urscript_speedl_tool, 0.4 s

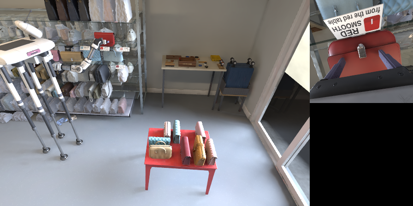R -614 646 2132, 7 26 96, -100 1 7, 100. Base. Camera 1969, 0 59 81, 100 -1 0

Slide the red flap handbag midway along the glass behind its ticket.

speedl(in_tool([-0.015, 0.000, 0.061, 0.00, 0.00, 0.00]), a=5)
rq_move(23)
set_base([0.000, 0.000, 0.000])
